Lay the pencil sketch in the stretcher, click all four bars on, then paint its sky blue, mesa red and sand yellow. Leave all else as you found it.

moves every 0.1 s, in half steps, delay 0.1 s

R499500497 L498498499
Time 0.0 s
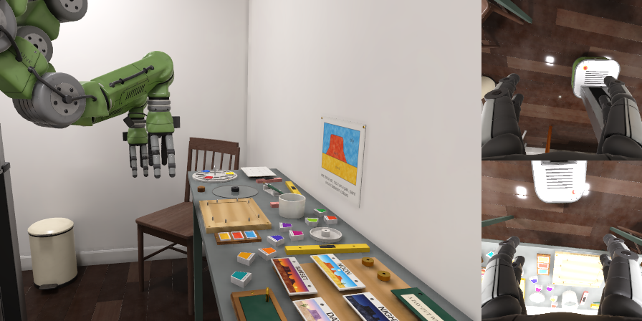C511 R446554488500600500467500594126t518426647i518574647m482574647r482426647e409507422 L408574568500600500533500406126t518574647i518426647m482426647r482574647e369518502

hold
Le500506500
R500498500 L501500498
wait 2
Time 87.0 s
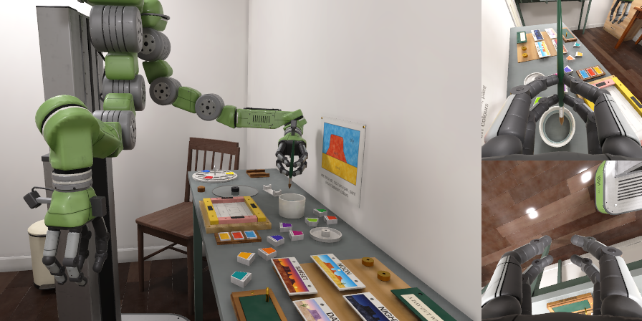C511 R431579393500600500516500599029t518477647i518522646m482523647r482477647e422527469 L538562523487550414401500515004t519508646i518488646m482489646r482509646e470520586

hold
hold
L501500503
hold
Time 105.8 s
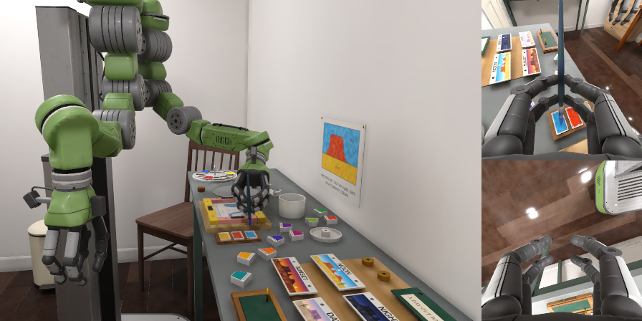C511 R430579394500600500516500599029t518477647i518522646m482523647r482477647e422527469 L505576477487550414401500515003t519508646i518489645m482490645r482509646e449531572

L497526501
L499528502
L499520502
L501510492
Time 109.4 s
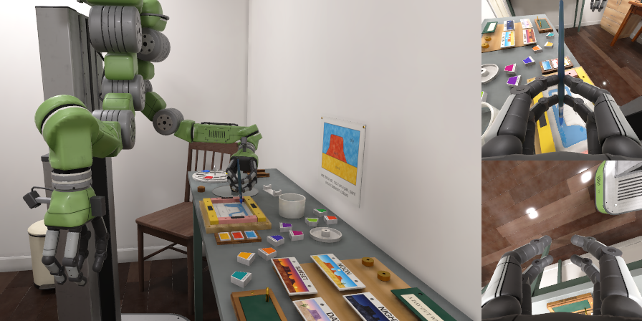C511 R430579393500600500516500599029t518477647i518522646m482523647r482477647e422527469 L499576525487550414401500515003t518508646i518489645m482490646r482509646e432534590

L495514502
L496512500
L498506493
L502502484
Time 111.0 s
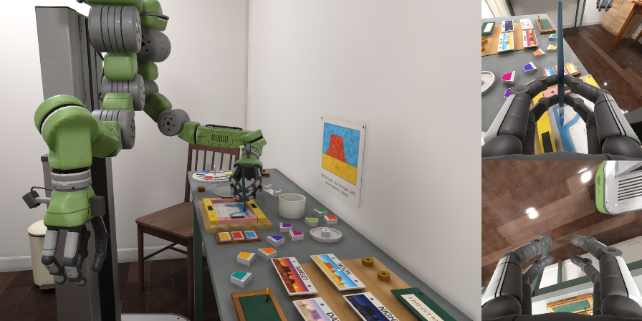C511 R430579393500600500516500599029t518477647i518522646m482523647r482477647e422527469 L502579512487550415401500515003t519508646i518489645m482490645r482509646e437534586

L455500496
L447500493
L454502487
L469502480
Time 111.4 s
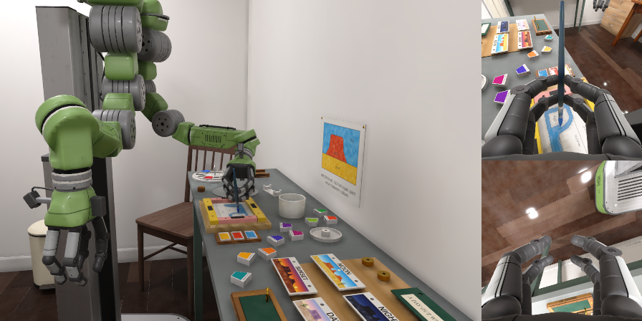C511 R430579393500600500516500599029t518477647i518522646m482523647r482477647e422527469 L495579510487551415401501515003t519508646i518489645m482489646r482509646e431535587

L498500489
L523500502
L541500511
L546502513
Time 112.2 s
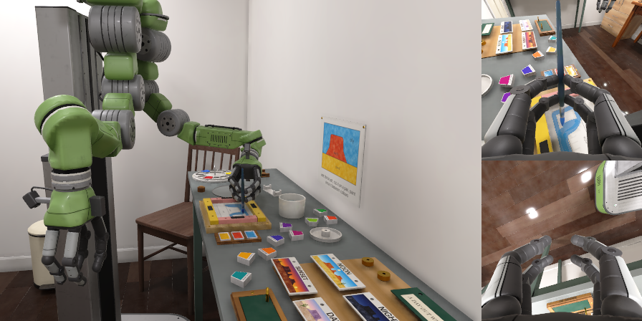C511 R430579393500600500516500599029t518477647i518522646m482523647r482477647e422527469 L502579510487550414401500515003t519508646i518489645m482490646r482510646e438534585

L490500488
L473500492
L455500494
L445502492
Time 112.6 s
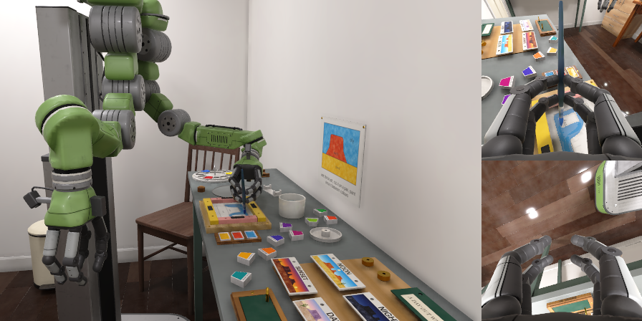C511 R431579393500600500516500599029t518477647i518522646m482523647r482477647e422527469 L501579507487551415401500515003t519508646i518489645m482490646r482509646e437534585

L450502496
L463502497
L480502490
L495502485
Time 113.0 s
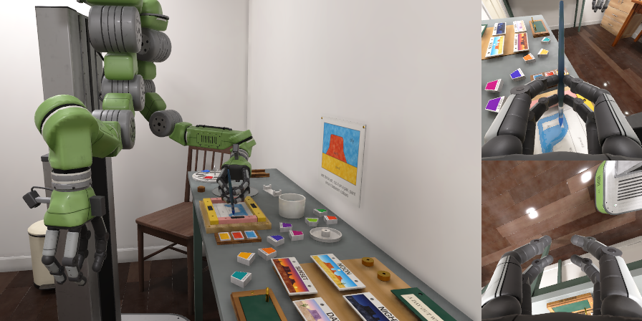C511 R430579394500600500516500599029t518477647i518522646m482523647r482477647e422527469 L492579506488551415401501515003t519508646i518489645m482489646r482509646e429535587

L512500492
L526500503
L541500511
L551502513
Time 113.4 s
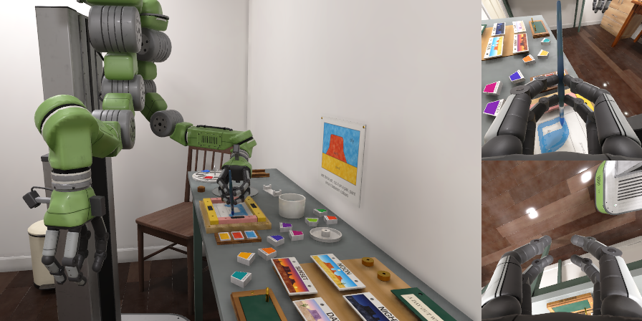C511 R430579393500600500516500599029t518477647i518522646m482523647r482477647e422527469 L494579504487550415401500515003t519508646i518489645m482490646r482510646e432535586

L546502513
L534502511
L519502501
L506502489
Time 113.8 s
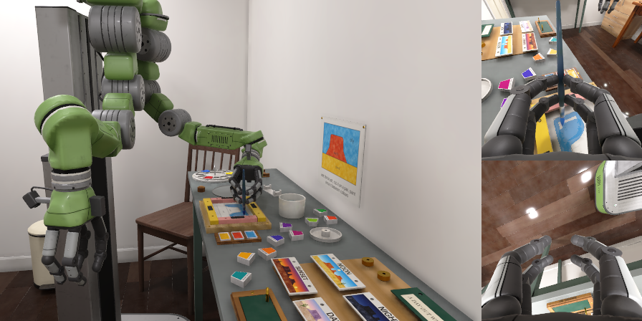C511 R430579393500600500516500599029t518477647i518522646m482523647r482477647e422527469 L503579506487550414401500515003t519508646i518489645m482490646r482510646e439534584

L490500488
L473500492i499537475m499534479r499463475
L455502494
L445502492i499537475m499534479r499464476
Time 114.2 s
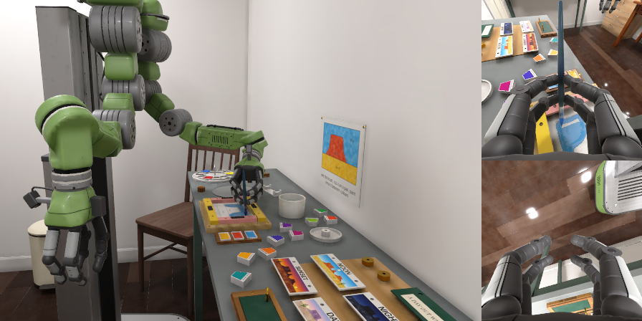C511 R431579393500600500516500599029t518477647i518522646m482523647r482477647e422527469 L502579504487551415401500515003t519508646i518489645m482490646r482509646e439534584

L451500494
L465500498
L481500499
L491498501
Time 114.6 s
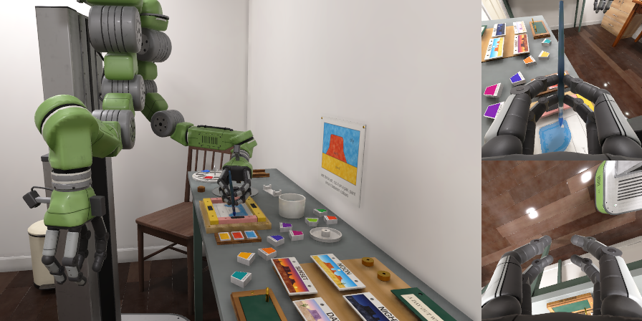C511 R430579394500600500516500599029t518477647i518522646m482523647r482477647e422527469 L493579502487551415401501515003t519508646i518489645m482489646r482509646e431535586

L505476504
L517452511
L538426518
L553420528t500474484i499537476r499465477
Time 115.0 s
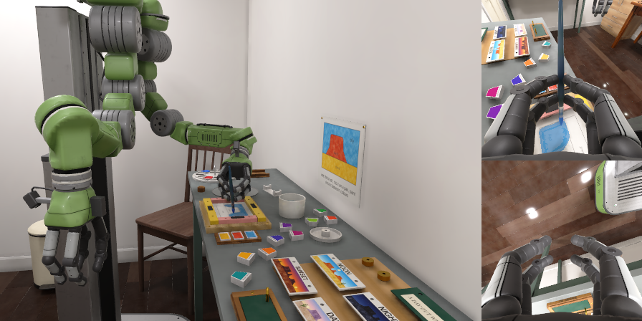C511 R431579393500600500516500599029t518477647i518522646m482523647r482477647e422527469 L494575503487550414401500515003t519508646i518489645m482489646r482509646e431534586

L576438537i499537476r499465477
L593468543i499537476r499465477
L602486547i499537476r499464477
L601496548i499537476r499464477
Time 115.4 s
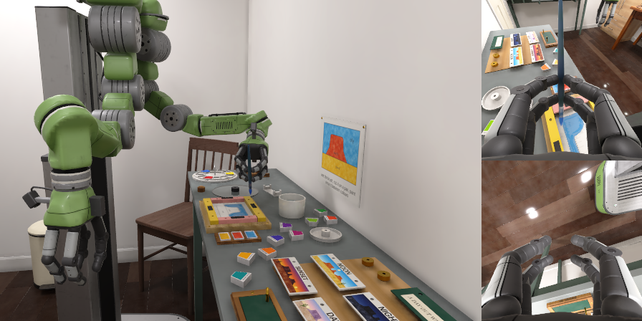C511 R430579393500600500516500599029t518477647i518522646m482523647r482477647e422527469 L509563510487550414401500515003t519508646i518489645m482489646r482509646e443529584

L601498548i499537475m499535478r499464476
L598498547
L580496538
L556498527
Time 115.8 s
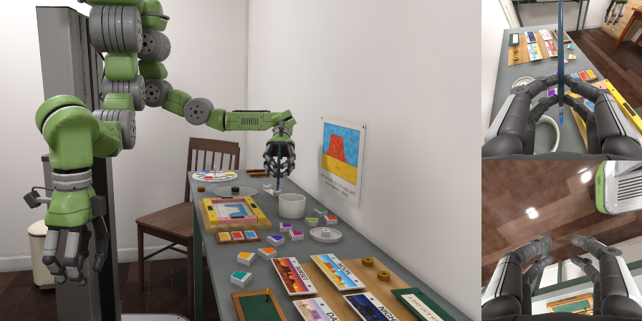C511 R431579393500600500516500599029t518477647i518522646m482523647r482477647e422527469 L530562519486549414401500516003t519508646i518489645m482490646r482509646e463523585

L528498517
hold
hold
hold
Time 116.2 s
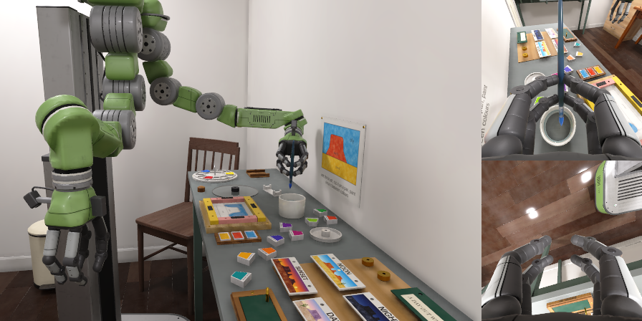C511 R431579393500600500516500599029t518477647i518522646m482523647r482477647e422527469 L539562523487550414401500515003t519508646i518489645m482490646r482509646e471519586

hold
hold
L500518500
L499536502
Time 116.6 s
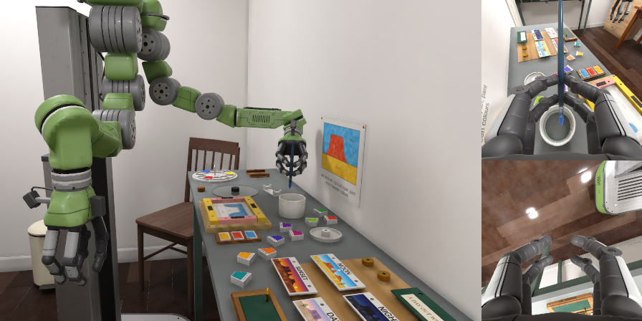C511 R430579393500600500516500599029t518477647i518522646m482523647r482477647e422527469 L538562523487550414401500515003t519508646i518489645m482490646r482509646e471519586

L497556501
L497564503
L497558501
L495542502
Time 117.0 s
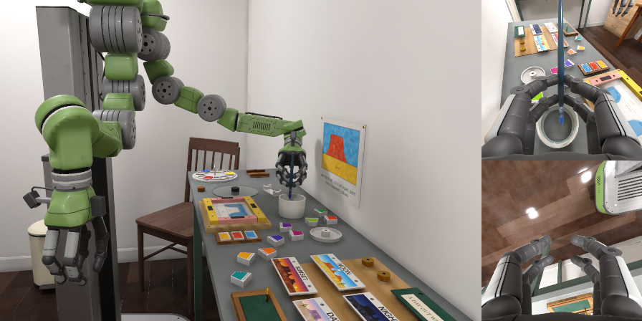C511 R430579393500600500516500599029t518477647i518522646m482523647r482477647e422527469 L538573523487550414401500515003t519508646i518489645m482490646r482509646e473521585

L483522504
L476510506
L506502500
L536500496
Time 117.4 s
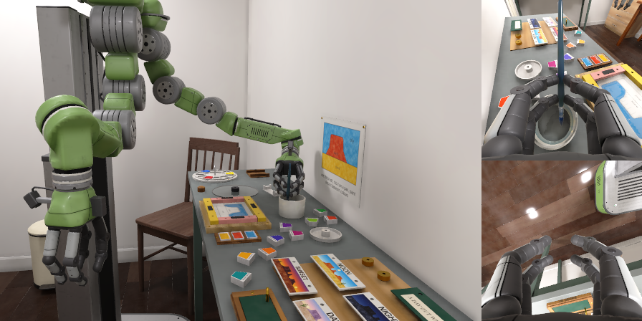C511 R431579393500600500516500599029t518477647i518522646m482523647r482477647e422527469 L536579523487550414401500515003t519508646i518489645m482490646r482509646e471523586

L513496500
L470500506
L486500503
L522494498
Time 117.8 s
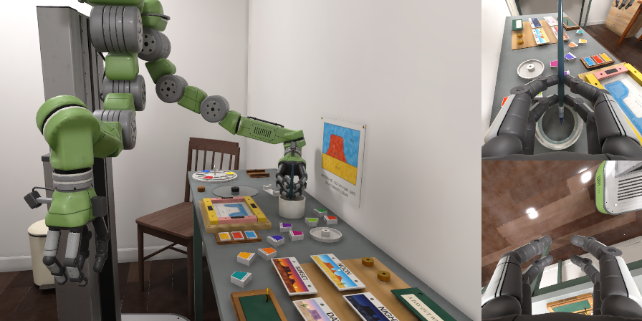C511 R431579393500600500516500599029t518477647i518522646m482523647r482477647e422527469 L538579523487550414401500515003t519508646i518489645m482490646r482509646e473522585

L508494501
L470502506
L488502504
L525496496
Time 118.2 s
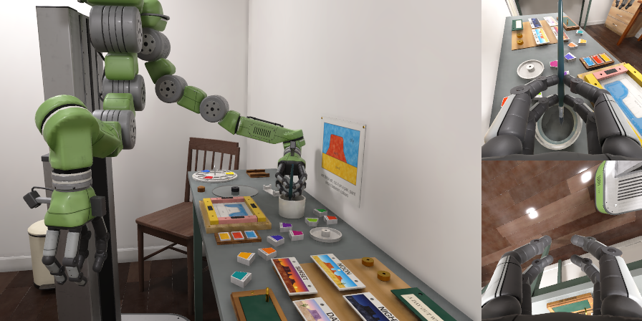C511 R431579393500600500516500599029t518477647i518522646m482523647r482477647e422527469 L537579523487550414401500515003t519508646i518489645m482490646r482509646e473522585

L508494501
L470500506
L486502503
L525496496
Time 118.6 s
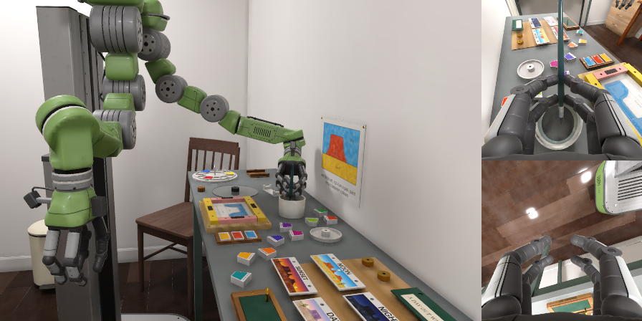C511 R431579393500600500516500599029t518477647i518522646m482523647r482477647e422527469 L537579523487550414401500515003t519508646i518489645m482490646r482509646e473522585

L508496501
L467498507
L472496507
L504482501
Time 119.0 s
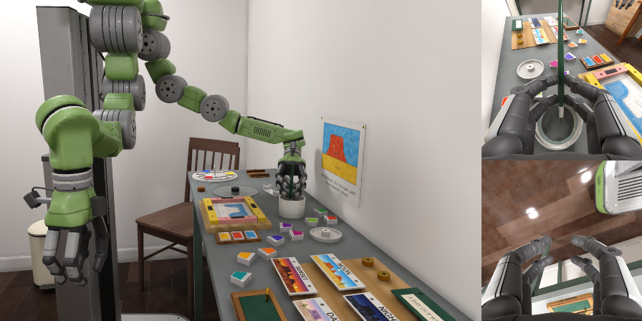C511 R431579393500600500516500599029t518477647i518522646m482523647r482477647e422527469 L537579523487550414401500515003t519508646i518489645m482490646r482509646e473522585

L515464499
L505450498
L493432491
L477424481
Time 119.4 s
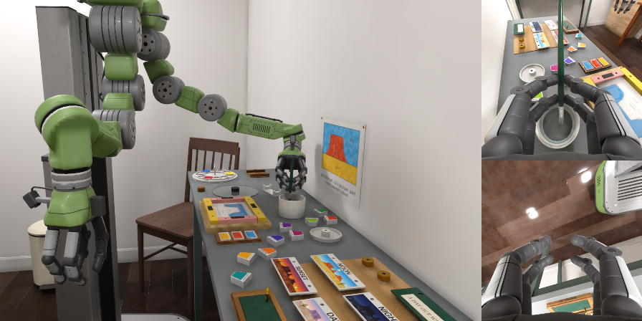C511 R431579393500600500516500599029t518477647i518522646m482523647r482477647e422527469 L538573523487550414401500515003t519508646i518489645m482490646r482509646e473520585

L454444457
L436476436
L428496424i499537476m499535477r499464476
L431500423
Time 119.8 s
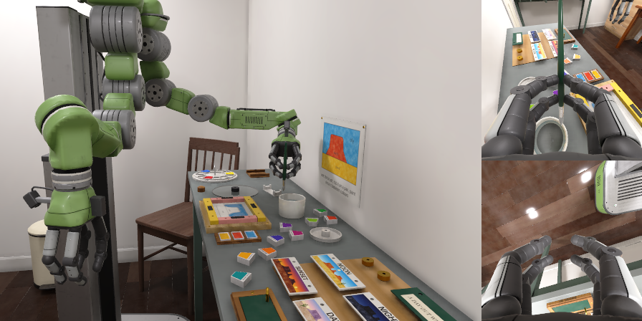C511 R430579394500600500516500599029t518477647i518522646m482523647r482477647e422527469 L531562514487551415401500515003t519508646i518489645m482490646r482509646e463521583

L430500425
L430500425
L428500424
L429500427
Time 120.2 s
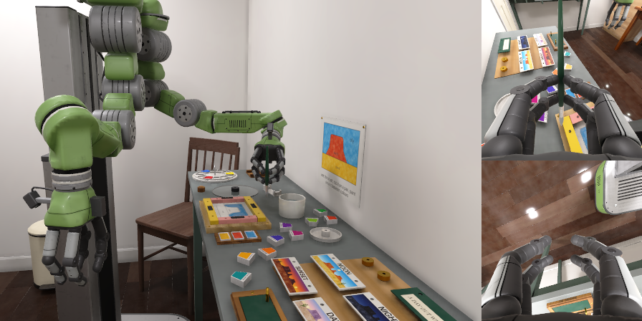C511 R431579393500600500516500599029t518477647i518522646m482523647r482477647e422527469 L516562498487550415401500515003t519508646i518489645m482490646r482509646e452525579

L432508430
L438524436
L450542450
L463554463
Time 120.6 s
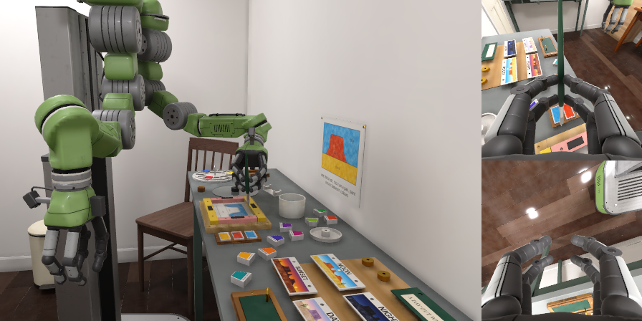C511 R430579393500600500516500599029t518477647i518522646m482523647r482477647e422527469 L503564482487550415401500515003t519508646i518489645m482490646r482509646e445528576

L474552473
L481542482
L488524491
hold
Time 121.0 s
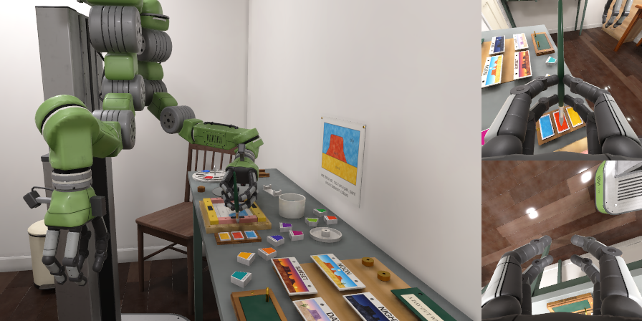C511 R431579393500600500516500599029t518477647i518522646m482523647r482477647e422527469 L497575476487550414401500515003t519508646i518489645m482490646r482509646e443531574

hold
hold
hold
L499512502
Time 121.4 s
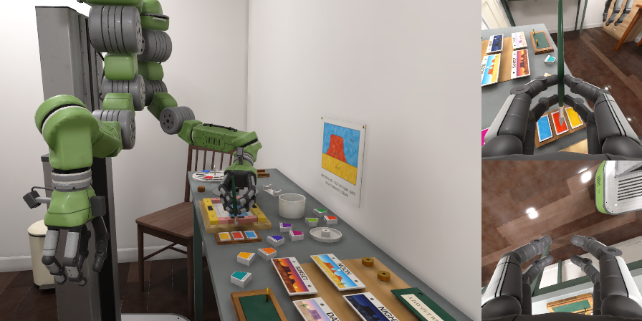C511 R430579393500600500516500599029t518477647i518522646m482523647r482477647e422527469 L496576475487550414401500515003t519508646i518489645m482490646r482509646e443531573

L499524502
L497528503
L500518500
L499510491
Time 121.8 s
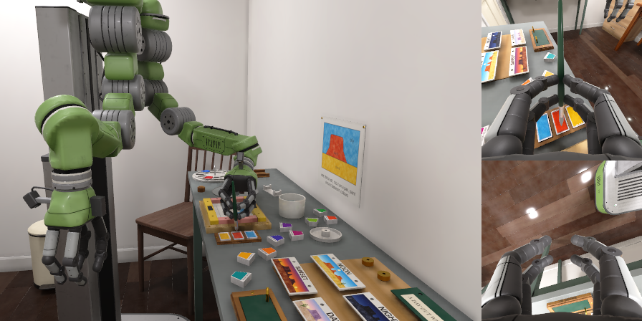C511 R430579393500600500516500599029t518477647i518522646m482523647r482477647e422527469 L496580475487550414401500515003t519508646i518489645m482490646r482509646e443532573

L503502482
L502500477
L502500477
L500500496
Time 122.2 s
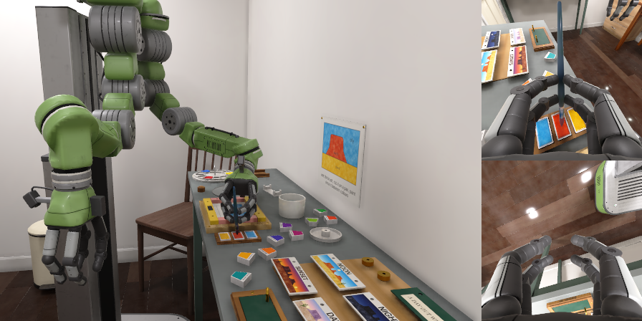C511 R430579394500600500516500599029t518477647i518522646m482523647r482477647e422527469 L497581472487550414401500515003t519508646i518489645m482490646r482509646e445531571

L496500516
L494500528
L492502527
L496502511
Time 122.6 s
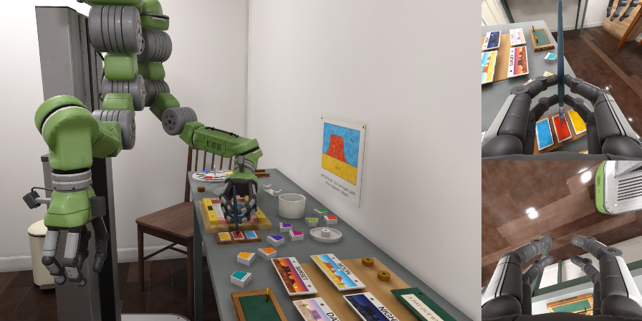C511 R430579393500600500516500599029t518477647i518522646m482523647r482477647e422527469 L497581473487550414401500515003t519508646i518489645m482490646r482509646e445532572

L500502489
L502500477
L504496478
L502480494
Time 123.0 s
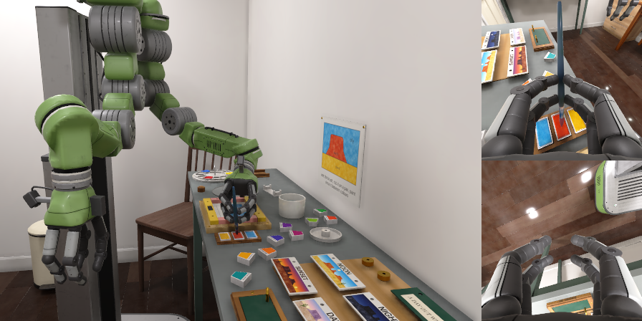C511 R430579394500600500516500599029t518477647i518522646m482523647r482477647e422527469 L497581472487550414401500515003t519508646i518489646m482490646r482509646e445531571

L497460514
L492446544
L489448570
L488466589
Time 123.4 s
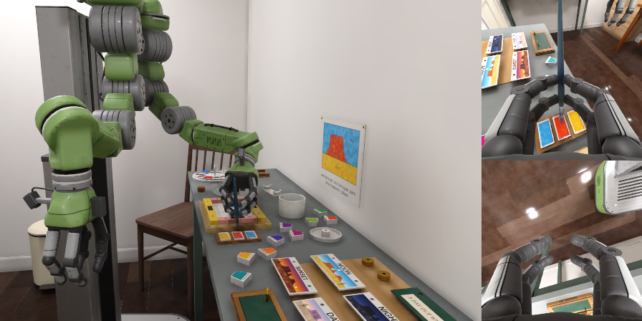C511 R431579393500600500516500599029t518477647i518522646m482523647r482477647e422527469 L497575474487550415401500515003t519508646i518489645m482490646r482509646e443531573

L487486598
L486496601
L486498601
L486500601
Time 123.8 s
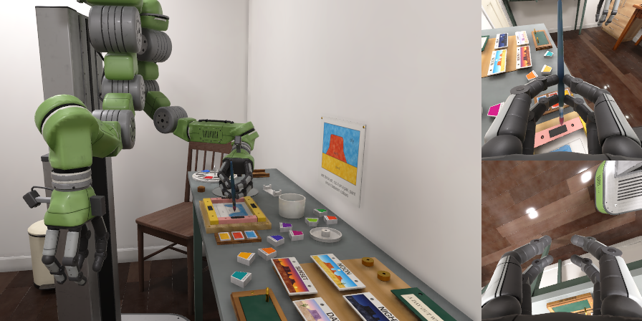C511 R430579394500600500516500599029t518477647i518522646m482523647r482477647e422527469 L494571494488550414401500515003t519508646i518489645m482490646r482509646e434531583

L486502601
L486506600
L487514591
L490524567
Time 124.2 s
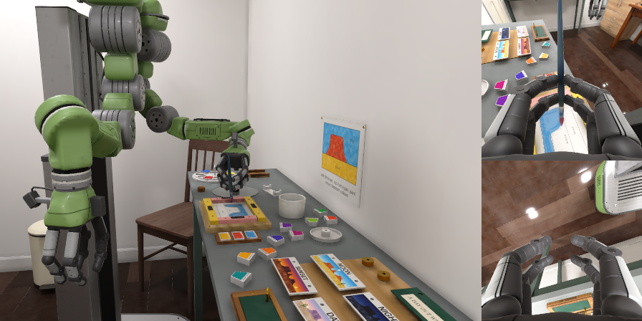C511 R430579393500600500516500599029t518477647i518522646m482523647r482477647e422527469 L492571514488550414401500514003t519508646i518489645m482490646r482509646e426531589

L495530543
L496522522
L499508508
hold
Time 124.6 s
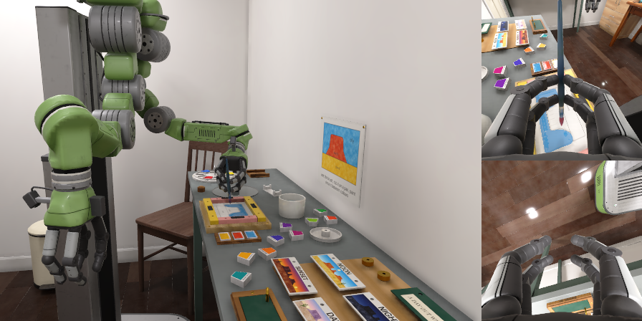C511 R430579393500600500516500599029t518477647i518522646m482523647r482477647e422527469 L490576524487550414401500515003t519508646i518489645m482490646r482509646e423532591

hold
L497504501
L498512499
L496516499
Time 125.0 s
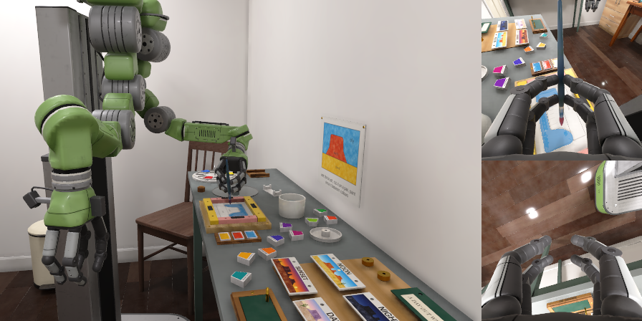C511 R430579393500600500516500599029t518477647i518522646m482523647r482477647e422527469 L490577524487550414401500515003t519508646i518489645m482490646r482509646e424532591

L496514500
L492506504
L488502508
L484502515
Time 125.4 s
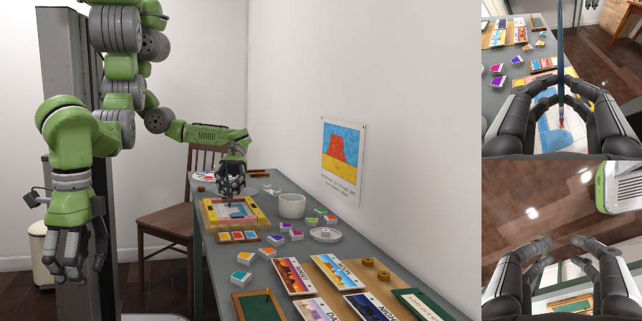C511 R430579393500600500516500599029t518477647i518522646m482523647r482477647e422527469 L490579524487550414401500515003t519508646i518489645m482490646r482509646e423533591

L482502515
L490502498
L501502479
L508500462
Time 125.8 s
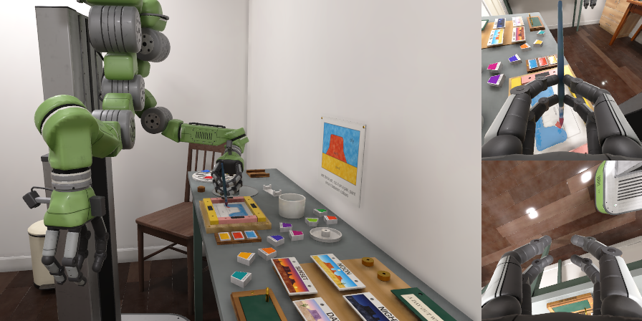C511 R430579393500600500516500599029t518477647i518522646m482523647r482477647e422527469 L487579525487550414401501515003t519508646i518489646m482490646r482509646e421533591

L509500452
L509500446
L509500448
L506500460
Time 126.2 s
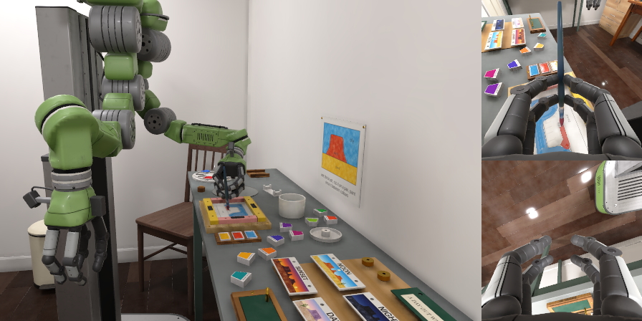C511 R430579394500600500516500599029t518477647i518522646m482523647r482477647e422527469 L489579516487551415401500515003t519508646i518489646m482490646r482509646e425533590

L504500472
L503500491
L507500509
L511500521m500534479
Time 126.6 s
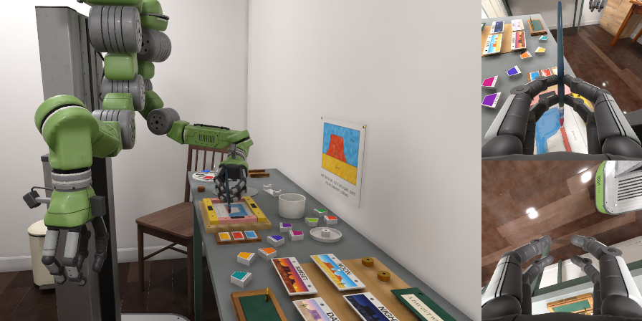C511 R430579393500600500516500599029t518477647i518522646m482523647r482477647e422527469 L491579509487551415401500515003t519508646i518489646m482490646r482509646e427533588

L517500528
L528500528
L537502522
L527502514
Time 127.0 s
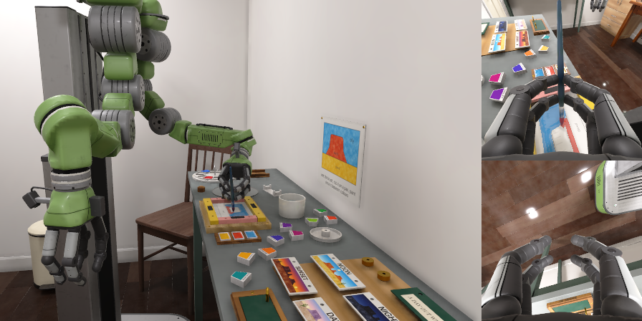C511 R430579393500600500516500599029t518477647i518522646m482523647r482477647e422527469 L494579513487550414401500515003t519508646i518489646m482490646r482510646e430533588

L510500512
L498500523
L490502537
L489502547
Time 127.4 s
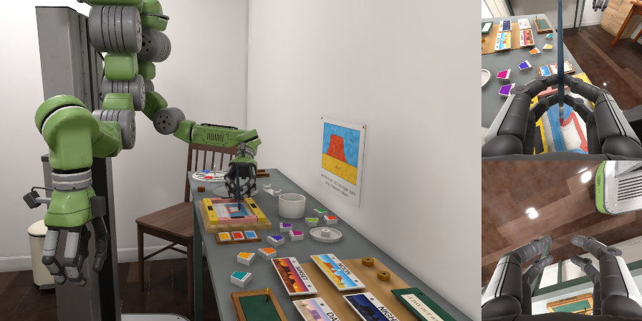C511 R431579393500600500516500599029t518477647i518522646m482523647r482477647e422527469 L498579516487550414401500515003t519508646i518489646m482490646r482509646e432533588

L489502547
L490502533
L492502516
L485502505
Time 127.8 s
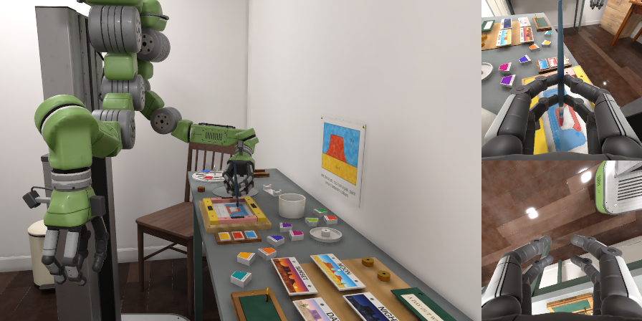C511 R430579394500600500516500599029t518477647i518522646m482523647r482477647e422527469 L496579524487550414401500515003t519508646i518489646m482490646r482509646e430533590

L478500502
L470500501
L466500500
L472500500
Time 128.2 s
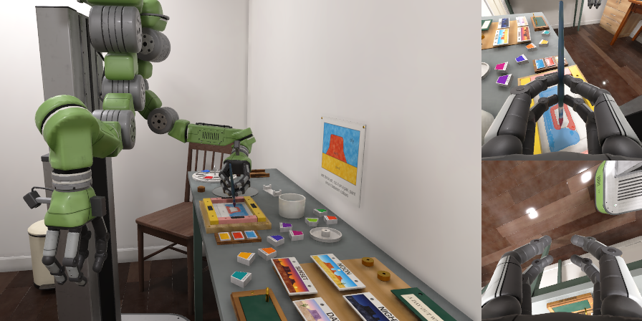C511 R431579393500600500516500599029t518477647i518522646m482523647r482477647e422527469 L493579524487550415401501515003t519508646i518489646m482489646r482509646e426533590

L484500498
L494500487
L503502474
L509500459
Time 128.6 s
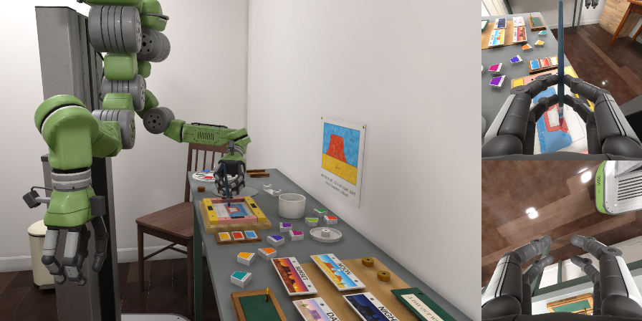C511 R430579394500600500516500599029t518477647i518522646m482523647r482477647e422527469 L489579523487550415401500515003t519508646i518489646m482489646r482509646e423533591

L509500448
L506500451
L505500463
L511500489
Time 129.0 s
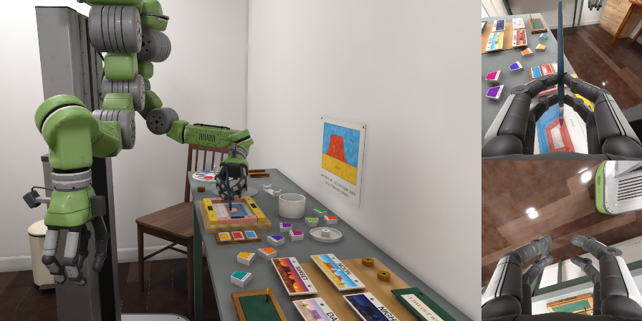C511 R430579393500600500516500599029t518477647i518522646m482523647r482477647e422527469 L491579513487551415401500515003t519508646i518489646m482489646r482509646e427533589

L515500512
L508500529
L497502537
L488502545
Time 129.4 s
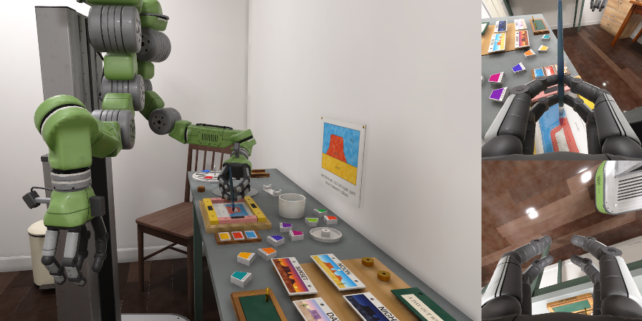C511 R430579393500600500516500599029t518477647i518522646m482523647r482477647e422527469 L493579514487550415401500515003t519508646i518489646m482489646r482509646e429533588

L488500549
L488502543
L491502531
L502502518
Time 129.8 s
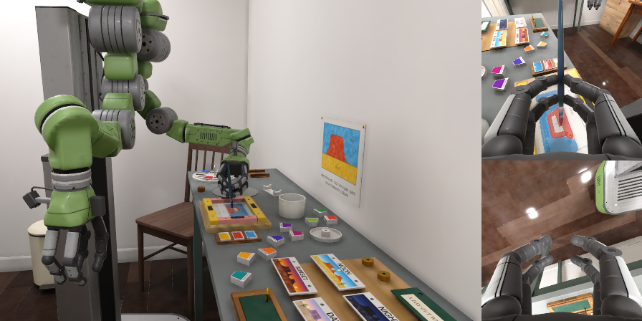C511 R430579393500600500516500599029t518477647i518522646m482523647r482477647e422527469 L492579522487550414401500515003t519508646i518489646m482489646r482509646e425533590

L514502509
L515500495
L508500479
L505500463
